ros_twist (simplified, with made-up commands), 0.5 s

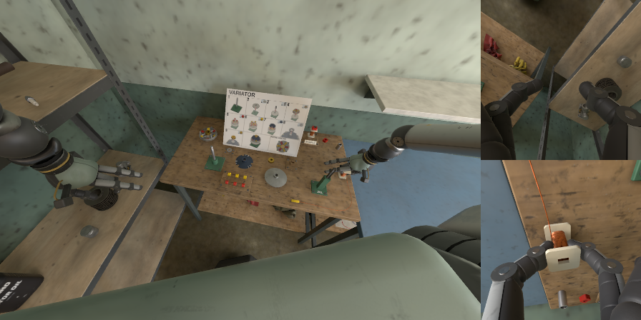R 456 -593 856, 20 3 -98, 36 93 10, 11, tips 0 -15 144, 23 97 133, 0 13 147, -23 97 133. L 405 348 1077, 1 0 -100, -15 99 0, 44, tips 0 32 145, 23 -103 129, 0 -30 146, -23 -103 129. Base. Head -10 53. Camera 127 -14 1515, 59 -11 -80, -18 -98 0

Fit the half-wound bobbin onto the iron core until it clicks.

right_twist: {linear: {x: -0.002, y: 0.008, z: 0.019}, angular: {x: 0.00, y: 0.00, z: 0.00}}
right_gripper: {position: 0.000}
right_thumb: {thumb_x: 0.000, thumb_y: 0.000, thumb_z: 0.002}
right_index: {index_x: 0.000, index_y: -0.021, index_z: 0.013}
right_middle: {middle_x: 0.000, middle_y: 0.000, middle_z: 0.000}
right_ring: {ring_x: 0.000, ring_y: -0.021, ring_z: 0.013}
left_twist: {linear: {x: 0.000, y: 0.000, z: 0.000}, angular: {x: 0.00, y: 0.00, z: 0.00}}
left_gripper: {position: 0.044}
left_thumb: {thumb_x: 0.000, thumb_y: 0.000, thumb_z: 0.000}
left_index: {index_x: 0.000, index_y: 0.000, index_z: 0.000}
left_middle: {middle_x: 0.000, middle_y: 0.000, middle_z: 0.000}
left_ring: {ring_x: 0.000, ring_y: 0.000, ring_z: 0.000}
cmd_vel: {linear: {x: 0.000, y: 0.000}, angular: {z: 0.000}}
head: {pan: 0.00, tilt: 0.00}
